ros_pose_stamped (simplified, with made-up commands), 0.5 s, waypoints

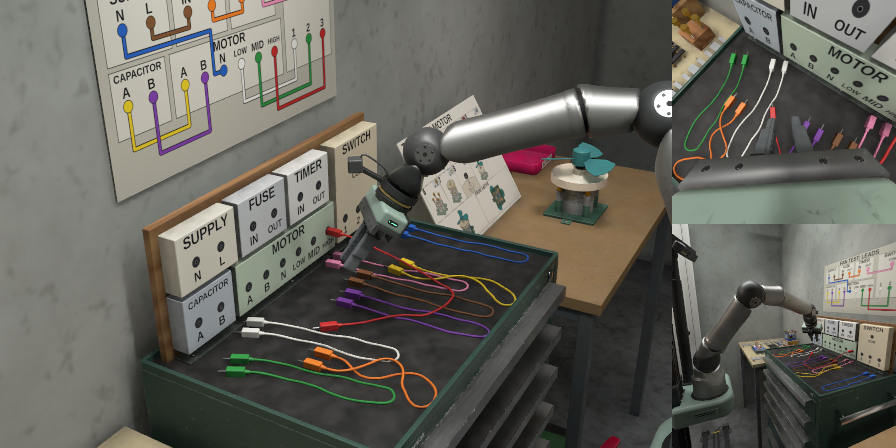R 646 25 1076, 44 37 -82, 65 -76 0, 22. Camera -6 1069 1732, 49 -76 -43, -85 -53 -3
pose: {position: {x: 0.6458, y: 0.0255, z: 1.0764}, orientation: {x: -0.895, y: -0.329, z: -0.284, w: 0.103}}
gripper: {position: 0.0217}

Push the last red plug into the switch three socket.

pose: {position: {x: 0.6554, y: 0.0719, z: 0.9812}, orientation: {x: -0.896, y: -0.328, z: -0.282, w: 0.103}}
